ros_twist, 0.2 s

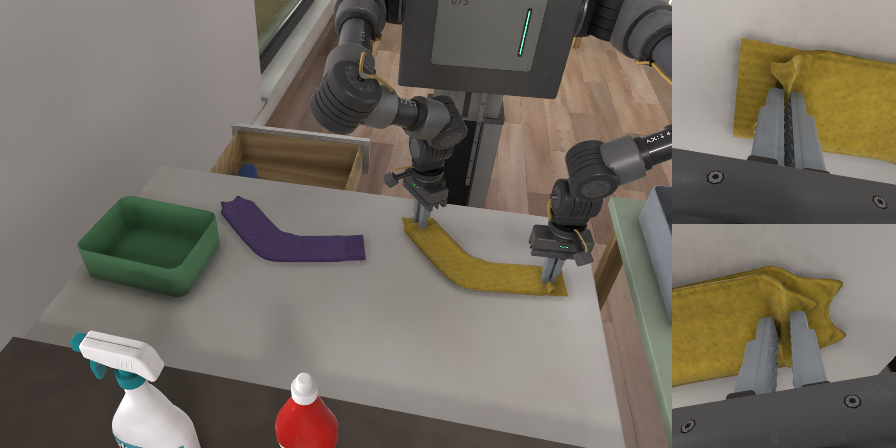R 301 -87 820, 0 0 -100, -80 -60 0, 12. L 434 192 820, 0 0 -100, 4 -100 0, 3. Base. Camera 1324 -102 1663, -75 -14 -65, -18 98 0

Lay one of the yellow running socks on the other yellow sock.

right_twist: {linear: {x: -0.041, y: -0.037, z: 0.000}, angular: {x: 0.00, y: 0.00, z: 0.00}}
right_gripper: {position: 0.045}
left_twist: {linear: {x: 0.002, y: 0.056, z: 0.002}, angular: {x: 0.00, y: 0.01, z: 0.00}}
left_gripper: {position: 0.041}
cmd_vel: {linear: {x: 0.000, y: 0.000}, angular: {z: 0.00}}
